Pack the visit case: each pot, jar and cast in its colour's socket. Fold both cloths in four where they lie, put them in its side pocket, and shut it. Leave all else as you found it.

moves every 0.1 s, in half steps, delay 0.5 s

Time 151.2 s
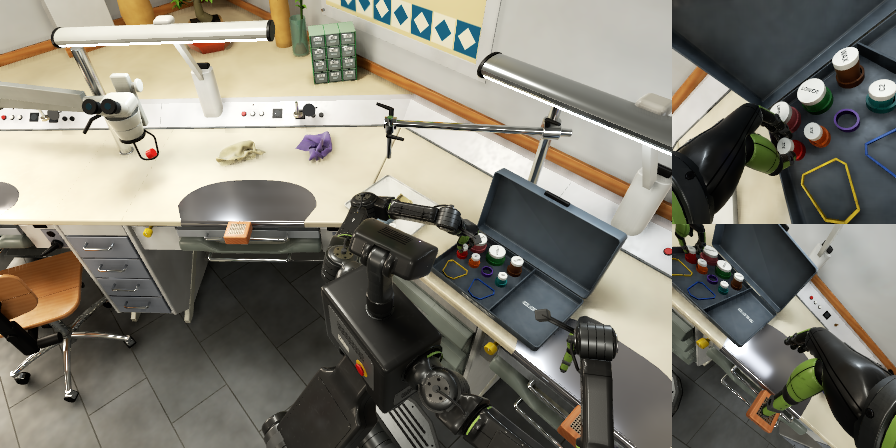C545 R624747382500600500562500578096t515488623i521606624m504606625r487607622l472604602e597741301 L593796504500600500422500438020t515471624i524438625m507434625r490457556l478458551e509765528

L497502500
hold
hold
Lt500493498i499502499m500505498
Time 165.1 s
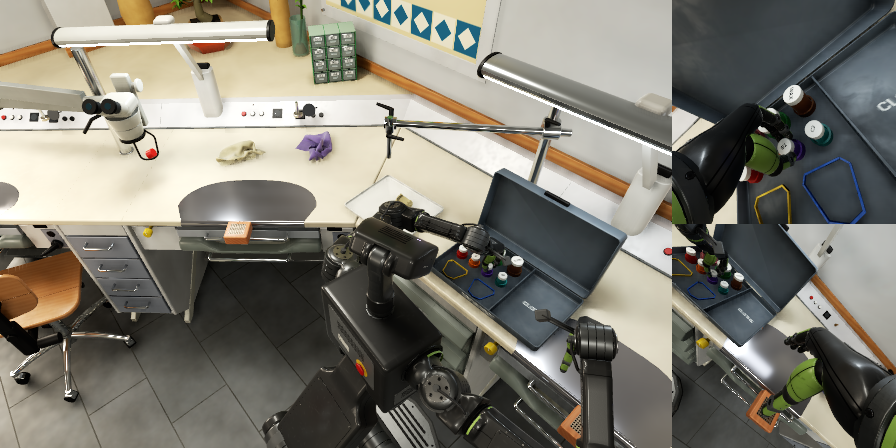C545 R624747382500600500562500578096t515488623i521606624m504606625r487607622l472604602e597740300 L609798484500600500422500438020t516472624i524439625m506436626r490457556l478458551e531766517

Lt500503500i500497500m500497500
Lt500505500i500495500m500495500
Lt500508500i500490500m500492500r500502504l500501504
Lt500504500i500492500m500495500l500501503
Lr500502507l501502506
Lr500500504l501501503
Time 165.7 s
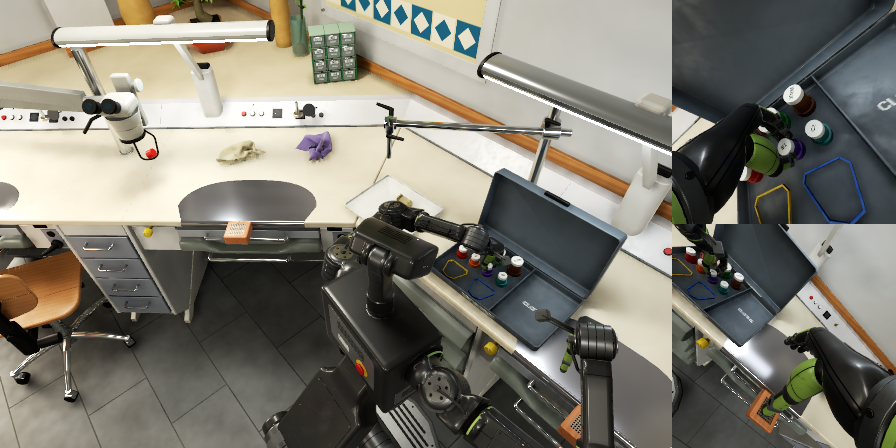C545 R624747382500600500562500578096t515488623i521606624m504606625r487607622l472604602e597740300 L609798484500600500422500438024t516474624i524437625m506434626r490457556l478458551e531766517

Lr500500504l500500503
Ll500500502
Lr500500502
Lm501499499r500500502l501500501
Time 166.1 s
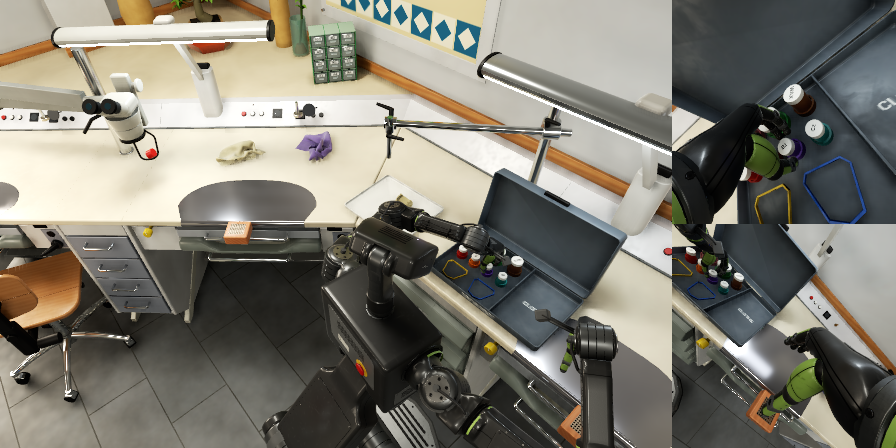C545 R623747382500600500562500578096t515488623i521606624m504606625r487607622l472604602e597740300 L609798484500600500422500438037t515480624i524428625m506428626r490459560l478460555e531766517

Ll501500501
L497492500r500501501
L497484500
L497472500
L494464500t500503500i500497500m499497500
L483458507e495476509
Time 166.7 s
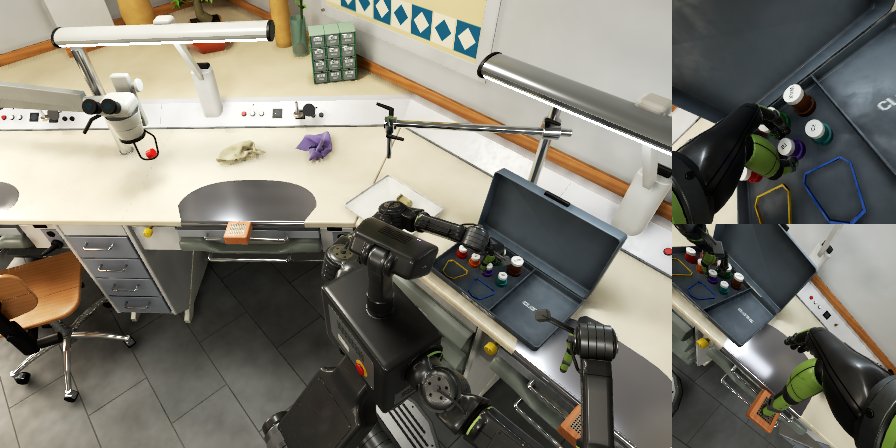C545 R624747382500600500562500578096t515488623i521606624m504606625r487607622l472604602e597740300 L609798484500600500422500438037t515479624i524427625m507428625r490459565l479460559e531766517

L467458516t500504500i500495500m500496500e481472518
L447470533500498500500
L432486546t500504500i500496500m500496500
L425496551500496500500
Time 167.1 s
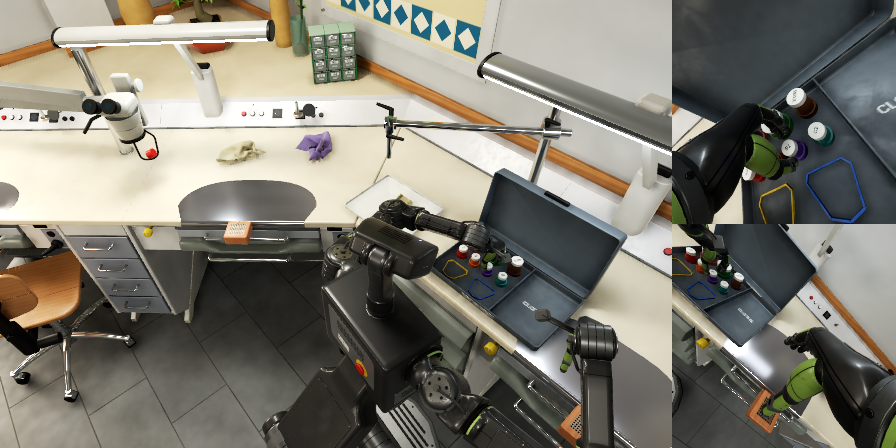C545 R624747382500600500562500578096t515488623i521606624m504606625r487607622l472604602e597740300 L609793484500600500422500438039t515480624i524427625m507426625r490460566l479461559e532764517

L424500552t500504500i500497500m500496500
L425500551499496501500
L425498551t500504500i500496500m500496500
L425498551500498500500
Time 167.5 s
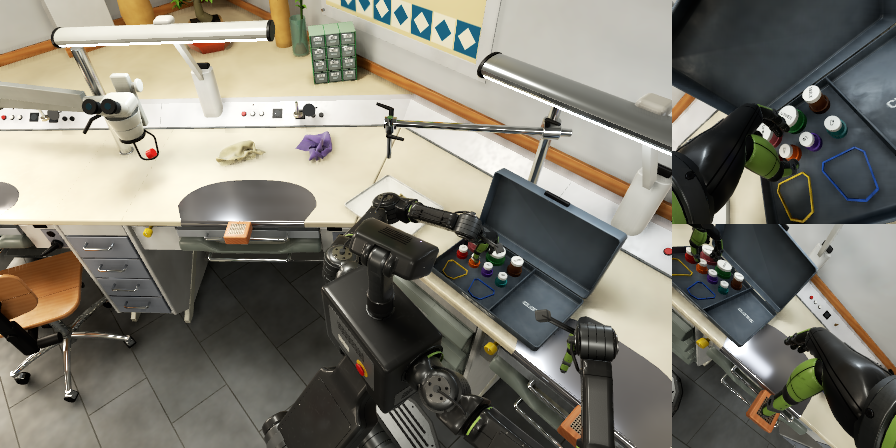C545 R623747382500600500562500578096t515488623i521606624m504606625r487607622l472604602e597740300 L599787491500600500422500437047t515484624i524422625m506422625r490460566l479461559e523760523

L425498551500496500500t500504500i500496500m500497500
L425498551500496500500e400482510
L425498551500496500500t500504500i500497500m500497500
L424498552
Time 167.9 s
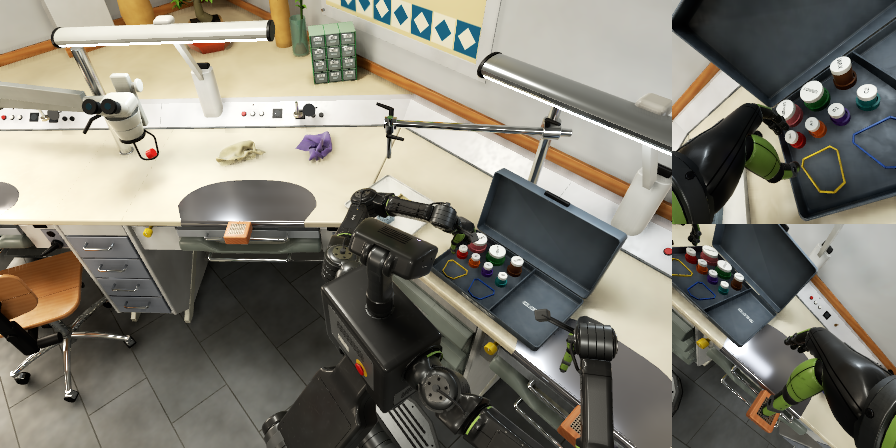C545 R623747382500600500562500578096t515488623i521606624m504606625r487607622l472604602e597740300 L583787502500600500424500435055t515488624i524418625m506418625r490460566l479461559e505761530

L425498551500498500500t500504500i500496500m500496500
L425498551500496500500m500497501
L428498551
L438502552500498500500
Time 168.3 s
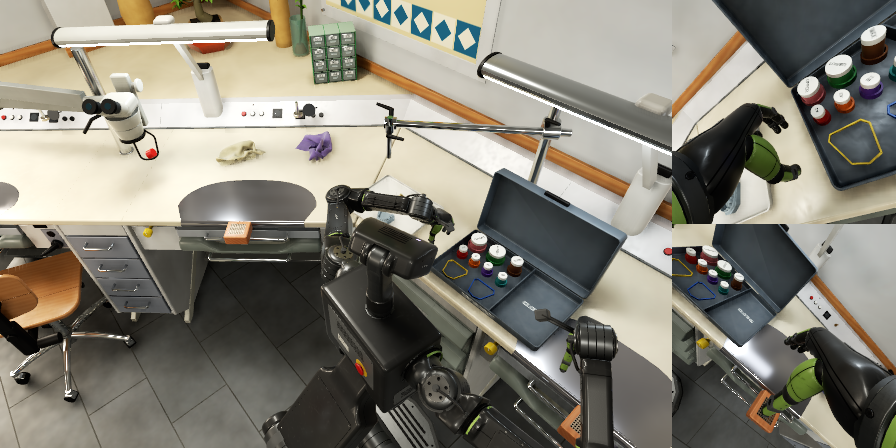C545 R623747382500600500562500578096t515488623i521606624m504606625r487607622l472604602e597740300 L567787513500600500426500433063t515492624i524414625m506414625r490460566l479461559e483758532

L451506552500498500500
L456510552500496500500
L459512552t500501500m500499500
L459510552501498501500
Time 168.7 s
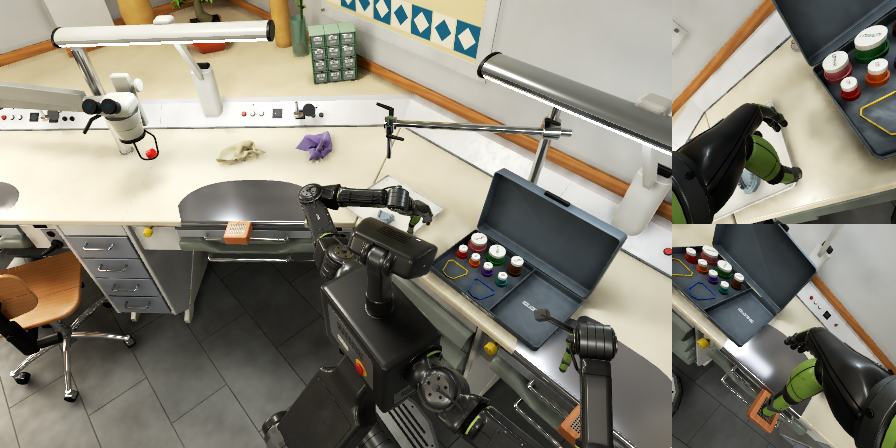C545 R623747382500600500562500578096t515488623i521606624m504606625r487607622l472604602e597740300 L552787524500600500427500431071t515496624i524410625m506410625r490460566l479461559e460753528

L459510552501496501500
L458510551
L459510549i500499500
L464510546500498500500
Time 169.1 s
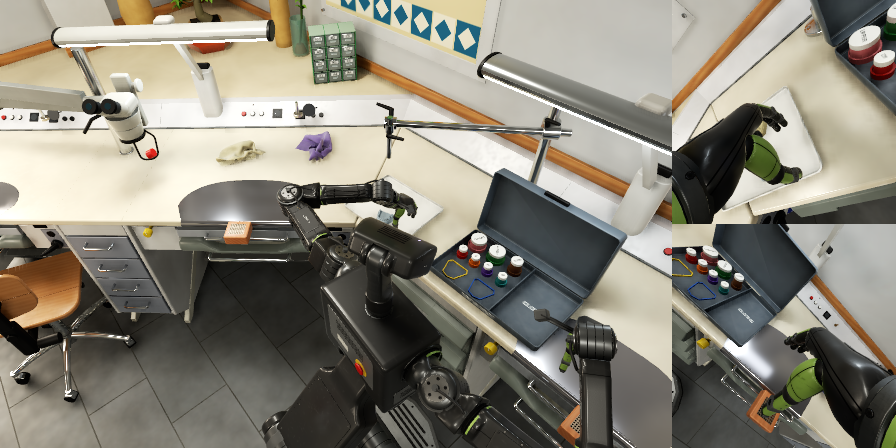C545 R623747382500600500562500578096t515488623i521606624m504606625r487607622l472604602e597740300 L542789535500600500429500430071t515496624i524410625m506410626r490460566l479461559e447747521

L468512541e481494486
L476514532e485500490
L484514524
L491510516
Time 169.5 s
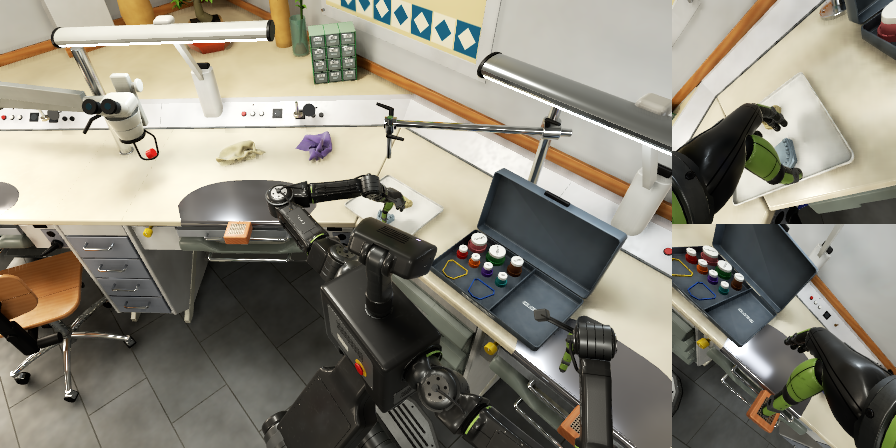C545 R623747382500600500562500578096t515488623i521606624m504606625r487607622l472604602e597740300 L533792546500600500430500429072t515497624i524410625m506410626r490460566l479461559e440743516

L493506510
hold
L500500500
hold
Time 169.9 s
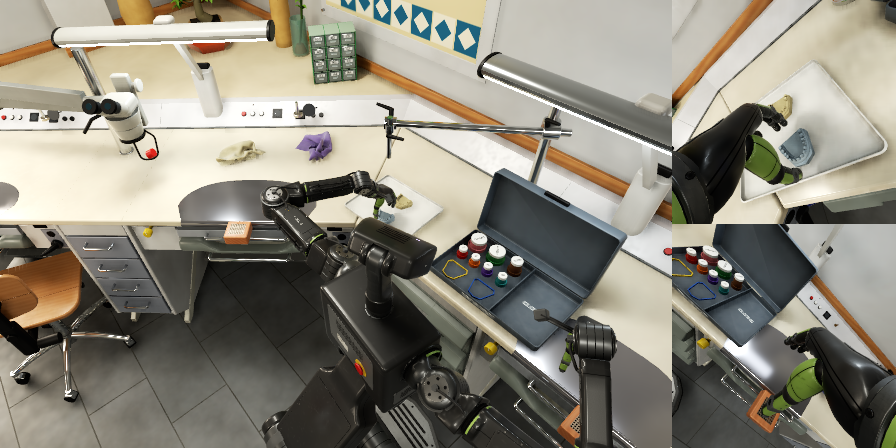C545 R623747382500600500562500578096t515488623i521606624m504606625r487607622l472604602e597740300 L528795553500600500430500428073t515497624i524409625m506410626r490460566l479461559e437742514

hold
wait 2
L504500498
hold
hold
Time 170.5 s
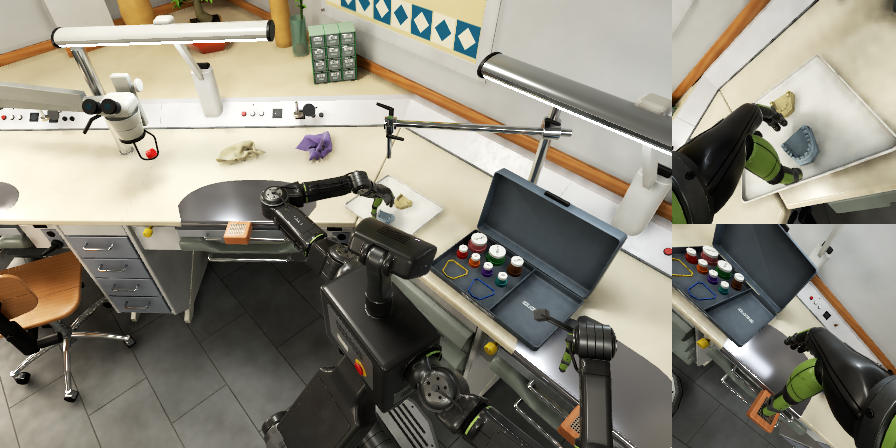C545 R623747382500600500562500578096t515488623i521606624m504606625r487607622l472604602e597740300 L527796555500600500430500428073t515497624i524409625m506410626r490460566l479461559e437742514

hold
L501502499
L501508499
L501516499
L500522497t500499500i500501500m500501500
L501524496
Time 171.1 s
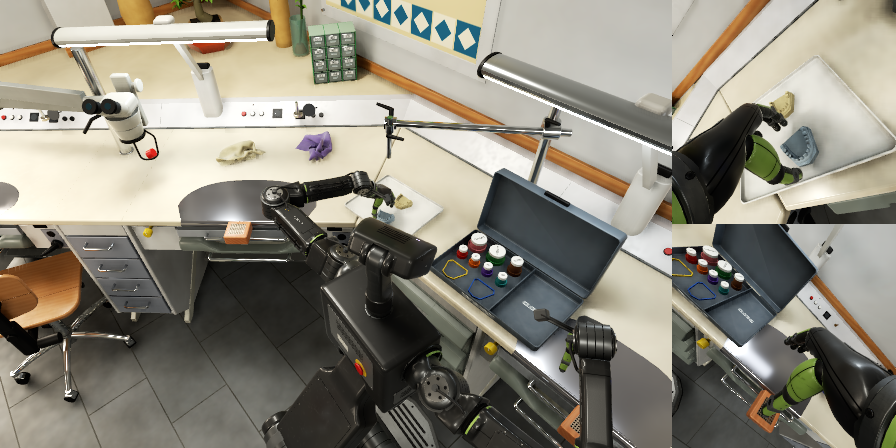C545 R623747382500600500562500578096t515488623i521606624m504606625r487607622l472604602e597740300 L527796555500600500430500428073t515497624i524409625m506410626r490460566l479461559e437742514

L503522497
L503516497500498500500
L501510499
L501504499
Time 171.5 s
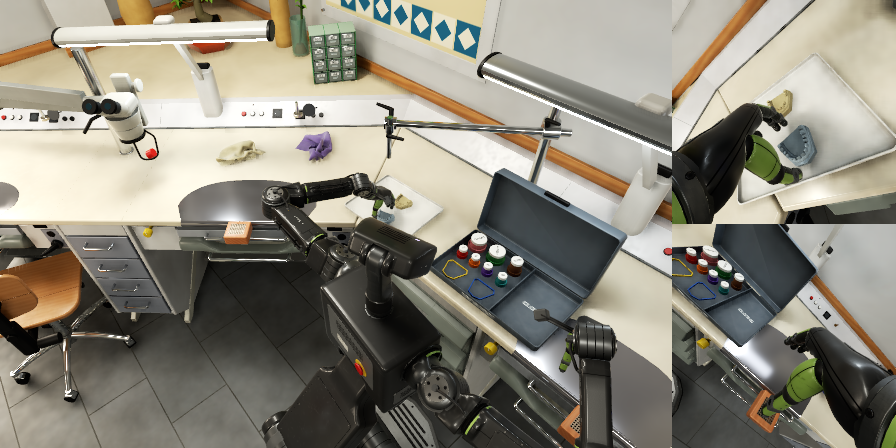C545 R623747382500600500562500578096t515488623i521606624m504606625r487607622l472604602e597740300 L527800554500600500430500428072t515497624i524410625m506410626r490460566l479461559e438742515

hold
hold
Lt500494500i500507500m500506500
Lt500488500i500513500m500512500
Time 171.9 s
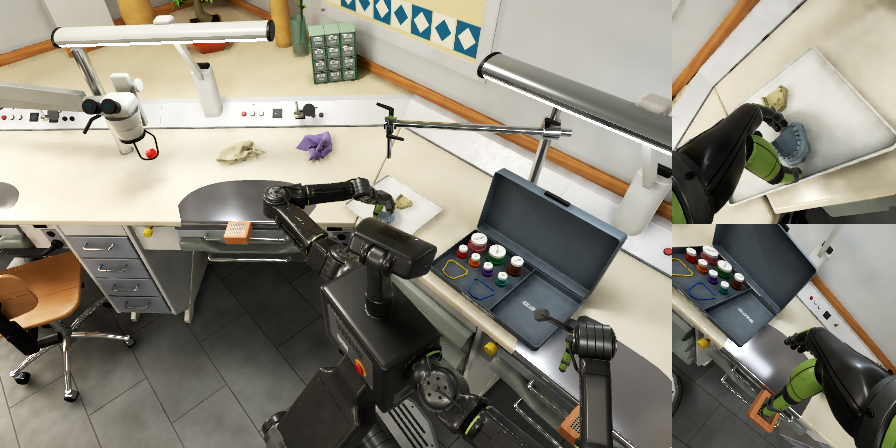C545 R623747382500600500562500578096t515488623i521606624m504606625r487607622l472604602e597740300 L528803554500600500431500428071t515496624i524410625m506410626r490460566l479461559e438742515

Lt500488500i500513500m500512500
Lt500499500i500501500m500508500
Lt501494500i499502500m500499499r500500499
Lt501486499i499505500m500501499r500500497l500500497
Lt502480498i499508499m500504498
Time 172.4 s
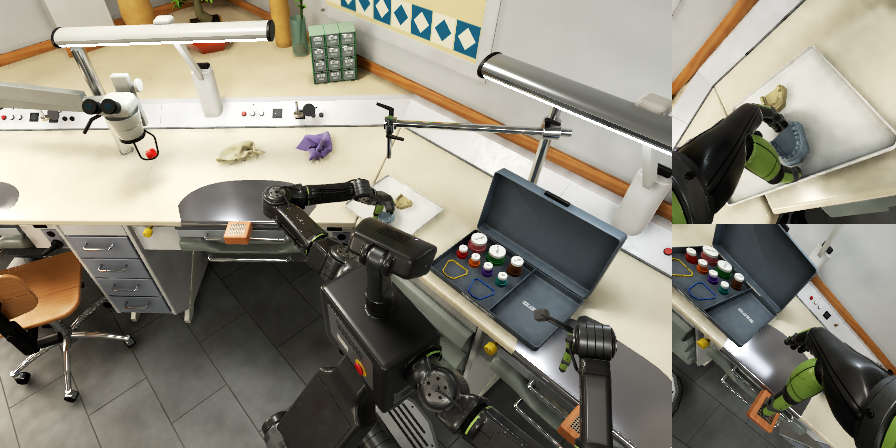C545 R623747382500600500562500578096t515488623i521606624m504606625r487607622l472604602e597740300 L528804554500600500431500428060t515491624i524417625m506416626r490460566l479461559e438742515

Lt501483498i499509499m500506498r500500497l501500497
Lt501482498i499512499m500509498r500500497l501499498
L500498500l501499498
Lr500500497l500500498
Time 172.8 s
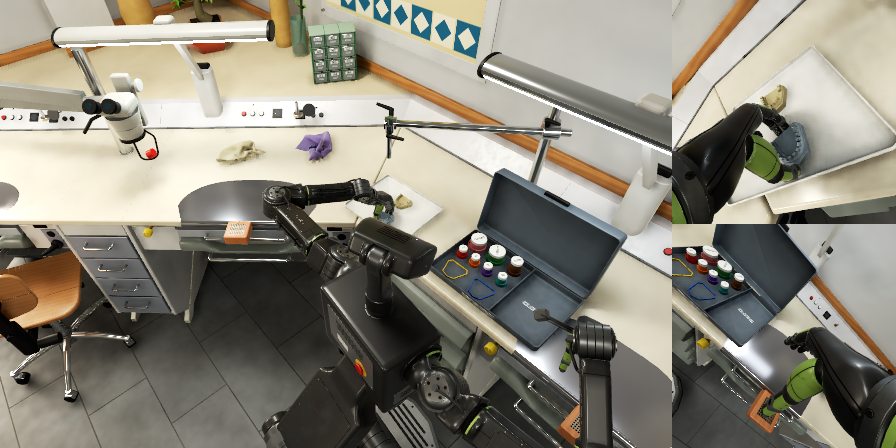C545 R623747382500600500562500578096t515488623i521606624m504606625r487607622l472604602e597740300 L528804554500600500431500428056t515490624i524417625m506419625r490460565l479461559e438742515

Ll500500498
L500492500r500499497l500500498
L500486500
L501478499t502482498r500499498l500499498
L501472496
L510464485
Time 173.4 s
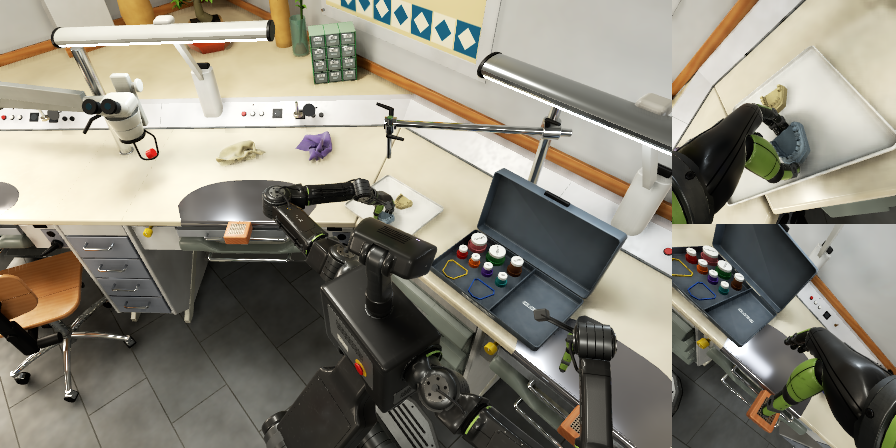C545 R623747382500600500562500578096t515488623i521606624m504606625r487607622l472604602e597740300 L528804554500600500431500428055t515489624i524418625m507420625r490460560l479460554e438742515

L523460475m499507499r500499499l500499499
L532458464
L537462455500502500500
L546476442500504500500r499498499
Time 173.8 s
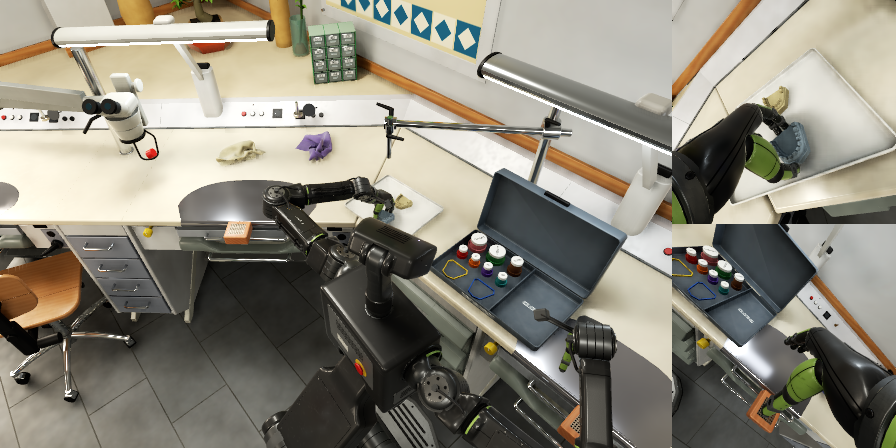C545 R623747382500600500562500578096t515488623i521606624m504606625r487607622l472604602e597740300 L528801554500600500431500428055t515489624i524418625m507420625r490459557l478459552e438742515

L554490433500506500500
L558496429500508500500
L560498427500508500500
L560498427499508499500
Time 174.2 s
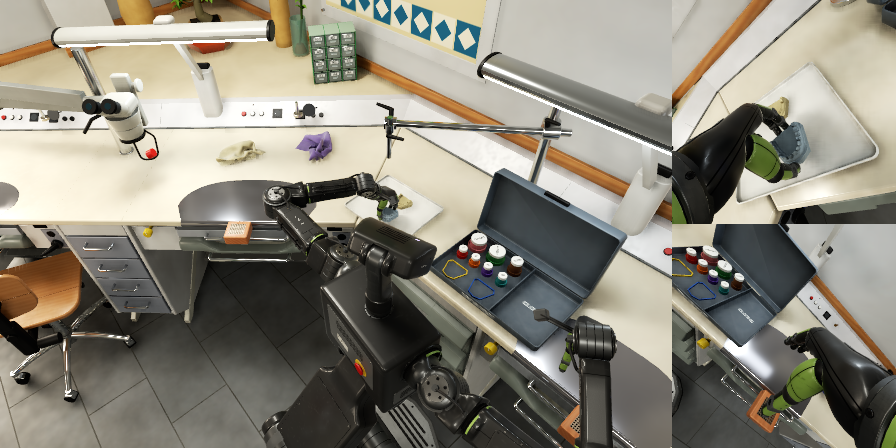C545 R623747382500600500562500578096t515488623i521606624m504606625r487607622l472604602e597740300 L533792548500600500431500428055t515489624i524418625m506420625r490458556l478458551e441744517

L558498429499508499500
L557498427499508501500e584528529
L557498427499508501500
L557498427500508500500
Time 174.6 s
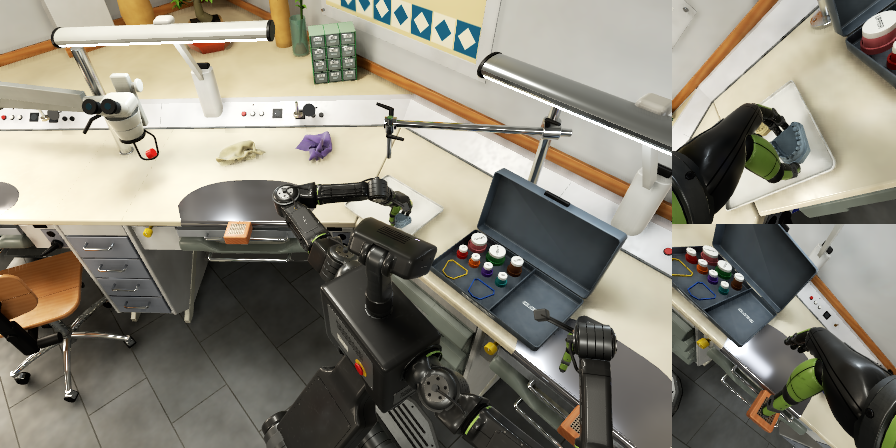C545 R623747382500600500562500578096t515488623i521606624m504606625r487607622l472604602e597740300 L544790534500600501428500431055t515489624i524418625m506420625r490457555l478458550e451749524

L555500426500508500500
L557498427500508500500
L557498427500508500500
L557498430500508500500e599514494
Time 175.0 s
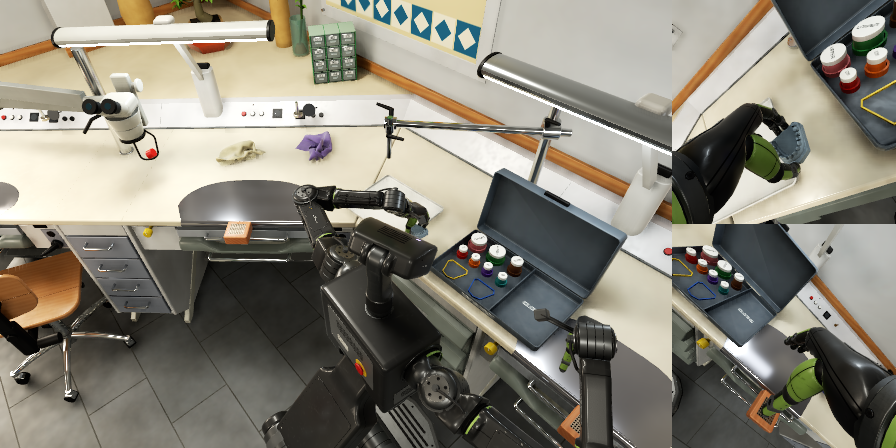C545 R623747382500600500562500578096t515488623i521606624m504606625r487607622l472604602e597740300 L556790518500600500424500435055t515489624i524418625m506420625r490457555l478458550e469756530

L556500435500508500500e594508488
L555500439500506500500e587510484
L553502440499506499500t500482498m500507499e581510478
L552502442500508500500e581506473
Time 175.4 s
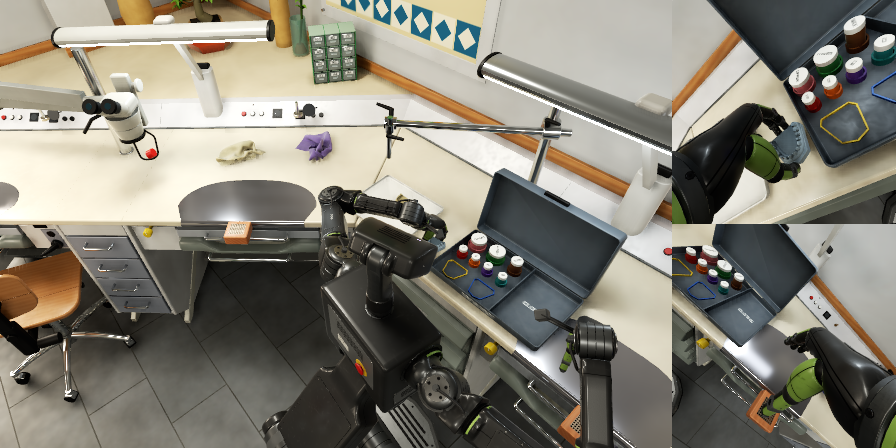C545 R623747382500600500562500578096t515488623i521606624m504606625r487607622l472604602e597740300 L569790502500600500420500440055t515489624i524418625m506420625r490457555l478458550e491762531

L553502443500508500500e573506472
L553502443500508500500e572500468
L549504445500506497500e565504464
L537512453500504497500e551510467
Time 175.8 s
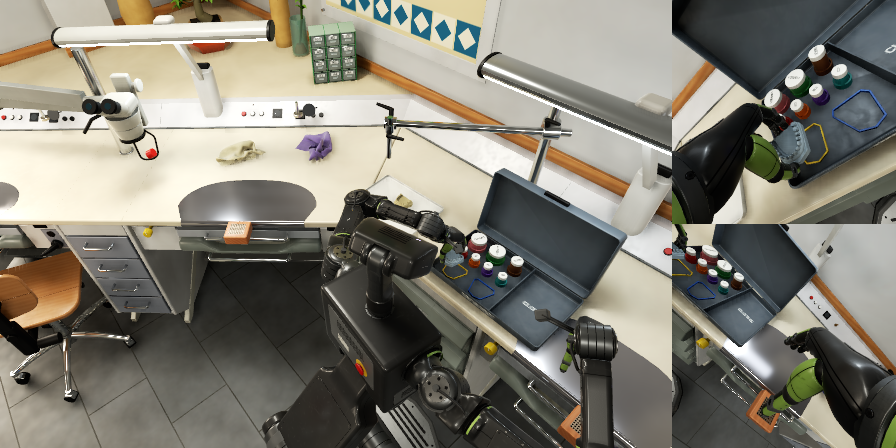C545 R623747382500600500562500578096t515488623i521606624m504606625r487607622l472604602e597740300 L581791489500600500417500444055t515489624i524418625m506420625r490457555l478458550e511763528

L525516463
L514522475
L508520483
L502520491t502482498
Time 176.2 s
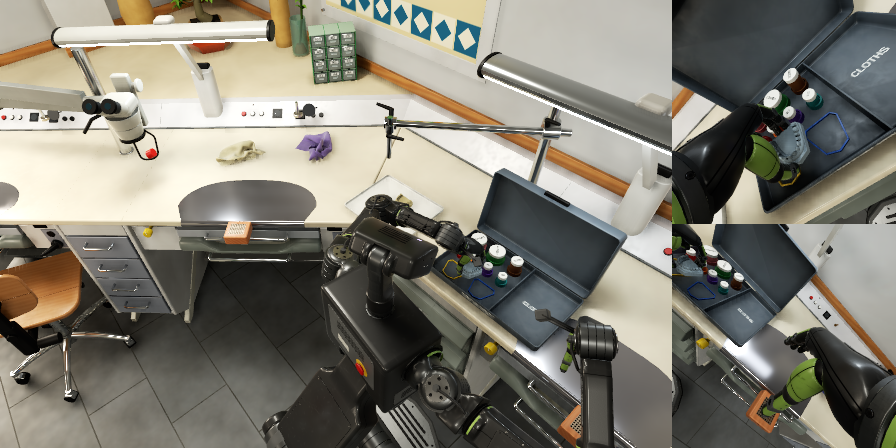C545 R624747382500600500562500578096t515488623i521606624m504606625r487607622l472604602e597740300 L593792476499600500414499449055t514488624i524418625m506420625r490457555l478458550e527764520

L500520497
L497514500
L497508500500500500500
hold
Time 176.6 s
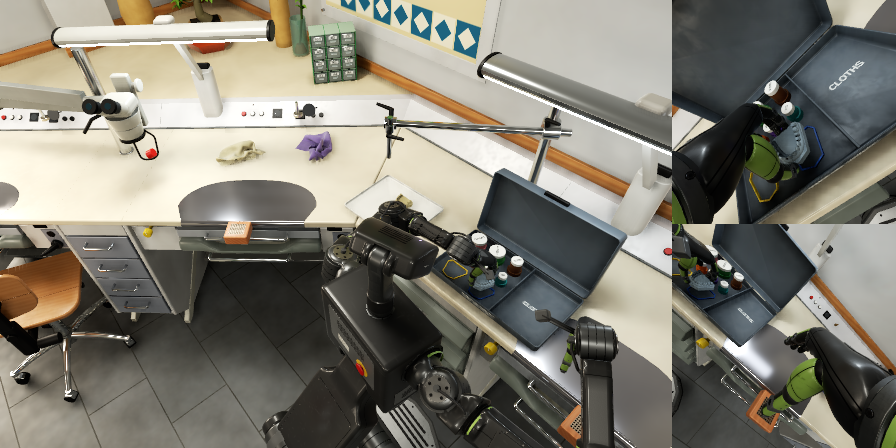C545 R624747382500600500562500578096t515488623i521606624m504606625r487607622l472604602e597740300 L599796469500600500413500450055t514488624i524418625m506420625r490457555l478458550e532767516

hold
hold
hold
hold
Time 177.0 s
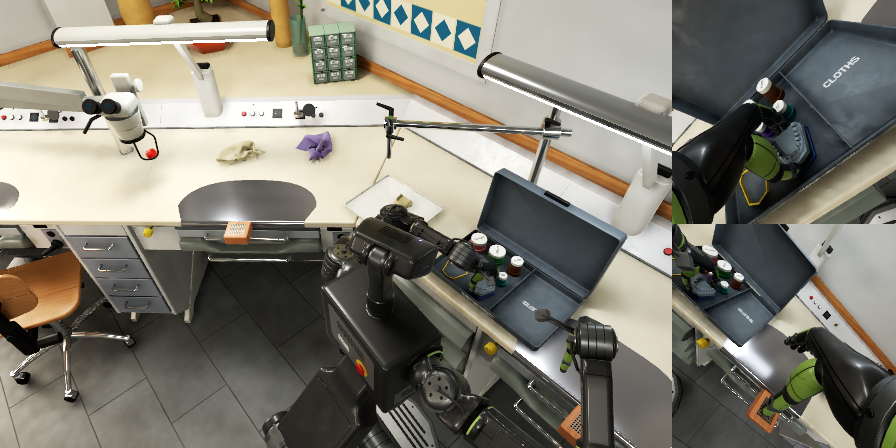C545 R624747382500600500562500578096t515488623i521606624m504606625r487607622l472604602e597740300 L599800468500600500413500450055t514488624i524418625m506420625r490457555l478458550e532769516

L495498503
hold
L496496502t503482498
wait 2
L496500499
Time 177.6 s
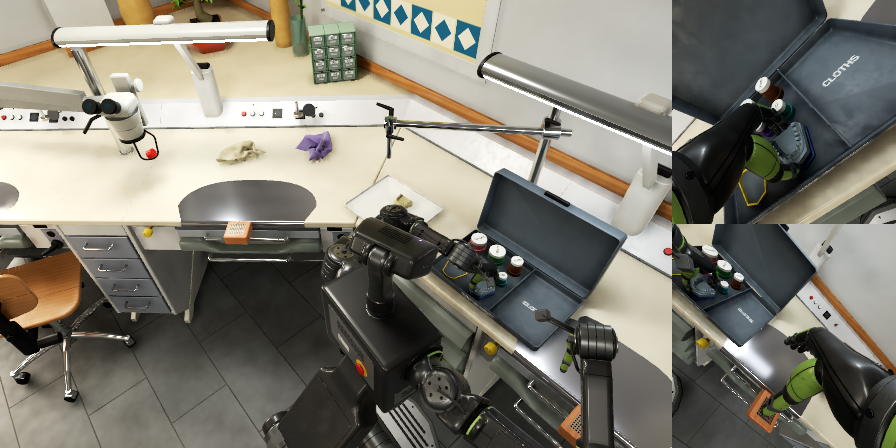C545 R624747382500600500562500578096t515488623i521606624m504606625r487607622l472604602e597740300 L599800468500600500413500450055t514488624i524418625m506420625r490457555l478458550e532769516

L496502499
L496502499
L496500499500498500500
L496500499
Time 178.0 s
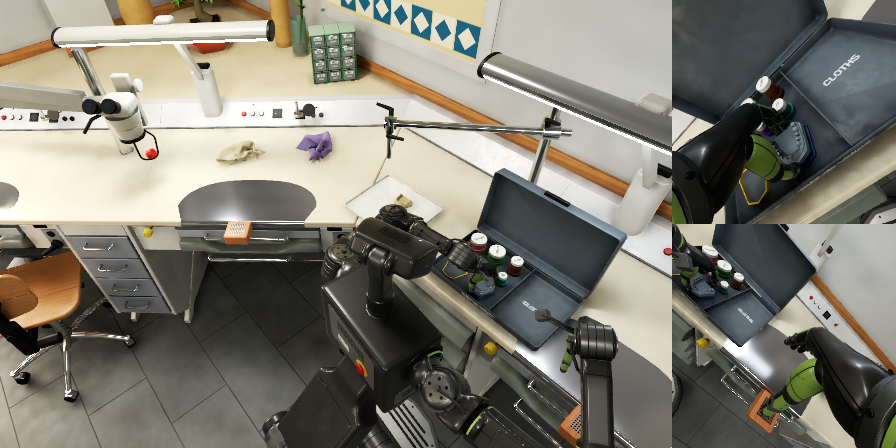C545 R624747382500600500562500578096t515488623i521606624m504606625r487607622l472604602e597740300 L599800468500600500413500450055t515489624i524418625m506420625r490457555l478458550e531769516

hold
hold
hold
L497500500
